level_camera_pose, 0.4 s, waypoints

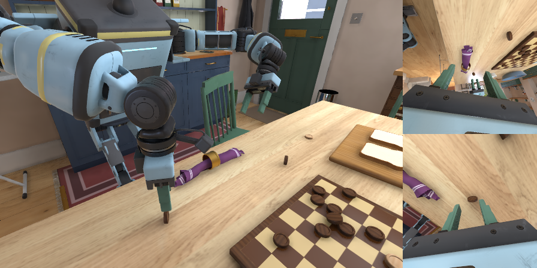R -77 316 312, 1 100 2, 15 1 -99, 43. L 171 254 642, -38 73 -56, 56 -31 -77, 67. Base. Camera 388, 0 48 88, 100 1 0
R481579328501600502515501401043 L543564410462573444556469423067 B500500500

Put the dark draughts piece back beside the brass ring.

R480579327500600500513500401043 L544564411462574444556470423067
